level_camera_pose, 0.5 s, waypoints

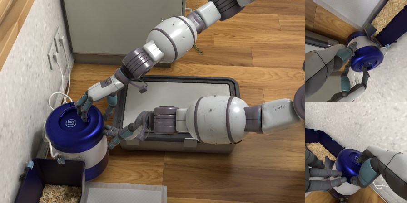R -209 1148 1028, -23 96 -15, -93 -26 -25, 53, tips 22 27 153, 29 99 155, 6 102 152. L -169 1101 982, -87 -8 49, 4 -99 -10, 0, tips 72 -128 91, 33 -142 148, 7 -145 154. Camera 1396, 0 72 69, 100 1 0
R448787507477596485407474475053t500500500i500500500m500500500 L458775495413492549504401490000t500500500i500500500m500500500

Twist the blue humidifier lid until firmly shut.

R449788507478596484408474471038t504537488i501463491m500479499 L459776496413494549503400493001i496492495m499497497
